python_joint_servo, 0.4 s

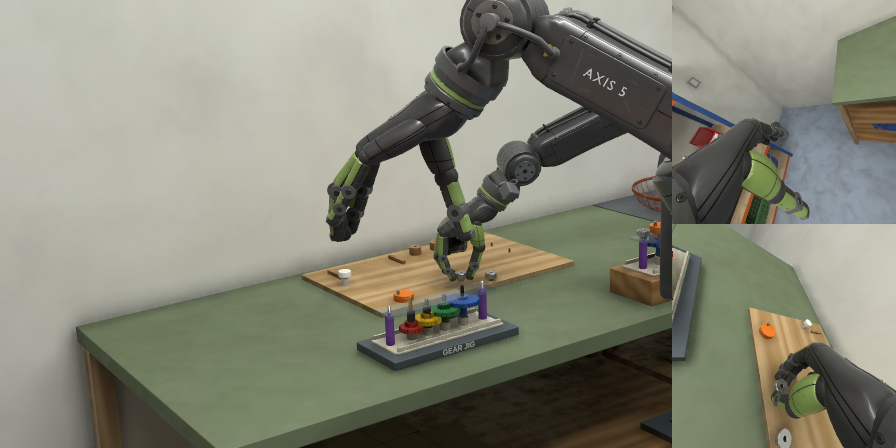R joints 90 78 -114 101 72 -30 20, 479 -398 887, 1 0 -100, 98 22 1, 14, tips 16 32 125, 24 62 125, 6 61 126, -9 40 63, -21 39 57. L joints 60 112 -27 110 109 -81 9, 312 474 1224, 0 0 -100, -100 0 0, 96, tips 15 12 123, 21 -106 124, 4 -106 125, -13 -107 122, -28 -104 102. Torso joints 448. Base. Camera 6 1472 1517, 34 -90 -26, -94 -34 -6
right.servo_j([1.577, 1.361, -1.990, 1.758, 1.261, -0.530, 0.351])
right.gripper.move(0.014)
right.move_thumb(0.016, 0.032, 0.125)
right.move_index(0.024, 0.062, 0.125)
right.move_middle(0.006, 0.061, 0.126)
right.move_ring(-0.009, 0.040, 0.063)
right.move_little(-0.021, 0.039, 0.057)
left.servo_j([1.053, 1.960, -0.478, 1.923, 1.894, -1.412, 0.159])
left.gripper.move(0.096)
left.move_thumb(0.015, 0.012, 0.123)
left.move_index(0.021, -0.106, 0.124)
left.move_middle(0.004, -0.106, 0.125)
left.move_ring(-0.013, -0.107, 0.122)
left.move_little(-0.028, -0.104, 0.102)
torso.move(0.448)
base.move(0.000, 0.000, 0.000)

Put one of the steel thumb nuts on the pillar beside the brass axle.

right.servo_j([1.681, 1.371, -1.885, 1.884, 1.269, -0.751, 0.424])
right.gripper.move(0.000)
right.move_thumb(0.016, 0.043, 0.122)
right.move_index(0.023, 0.057, 0.124)
right.move_middle(0.006, 0.056, 0.124)
right.move_ring(-0.010, 0.040, 0.059)
right.move_little(-0.021, 0.040, 0.053)
